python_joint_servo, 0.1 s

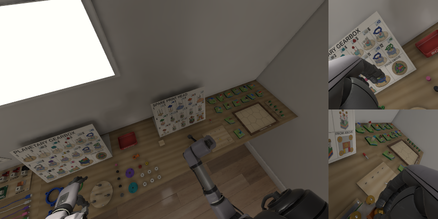R joints -19 -3 113 -39 -88 81, 294 -358 131, 1 1 -100, 13 -99 -1, 8, tips 14 35 124, 21 58 125, 5 57 126, -12 43 55, -28 40 51. L joints -19 19 133 11 -76 13, 369 320 220, 0 0 -100, -100 0 0, 96, tips 15 12 123, 26 -105 124, 5 -106 125, -16 -106 122, -40 -102 103. Torso joints 711. Base. Head -28 58. Camera 221 -32 910, 47 -25 -85, -47 -88 0
right.servo_j([-0.327, -0.058, 1.972, -0.681, -1.534, 1.412])
right.gripper.move(0.008)
right.move_thumb(0.014, 0.035, 0.124)
right.move_index(0.021, 0.058, 0.125)
right.move_middle(0.005, 0.057, 0.126)
right.move_ring(-0.012, 0.043, 0.055)
right.move_little(-0.028, 0.040, 0.051)
left.servo_j([-0.332, 0.333, 2.327, 0.187, -1.327, 0.233])
left.gripper.move(0.096)
left.move_thumb(0.015, 0.012, 0.123)
left.move_index(0.026, -0.105, 0.124)
left.move_middle(0.005, -0.106, 0.125)
left.move_ring(-0.016, -0.106, 0.122)
left.move_little(-0.040, -0.102, 0.103)
torso.move(0.711)
base.move(0.000, 0.000, 0.000)
head.move(-0.488, 1.013)

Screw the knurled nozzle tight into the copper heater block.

right.servo_j([-0.198, -0.066, 1.860, -0.707, -1.795, 1.725])
right.gripper.move(0.000)
right.move_thumb(0.016, 0.049, 0.119)
right.move_index(0.021, 0.053, 0.123)
right.move_middle(0.005, 0.050, 0.122)
right.move_ring(-0.012, 0.044, 0.055)
right.move_little(-0.027, 0.039, 0.051)
left.servo_j([-0.333, 0.334, 2.328, 0.190, -1.327, 0.234])
